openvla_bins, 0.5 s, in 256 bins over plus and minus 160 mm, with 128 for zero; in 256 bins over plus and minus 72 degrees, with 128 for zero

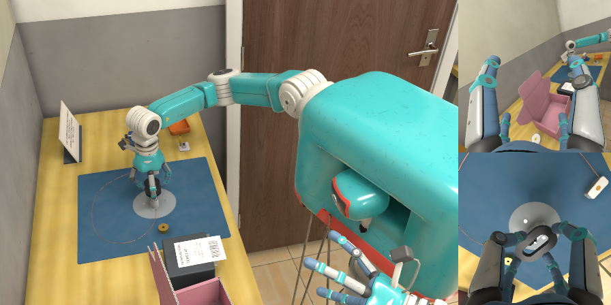R -215 90 1368, 0 78 63, 97 -15 18, 40, tips 0 -25 123, 43 0 123, 0 28 123, -42 0 123. L 134 192 744, -86 -27 44, 44 -82 36, 126, tips 0 73 123, 73 0 123, 0 -73 123, -73 0 123. Base. Camera 996, 0 -78 -62

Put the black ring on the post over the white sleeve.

128 136 134 128 128 128 51 128 128 128 128 128 128 128 128 128 128 128 128 128 128 128 128 128 128 255 128 128 128 128 128 128 128 128 128 128 128 128 128 128 128
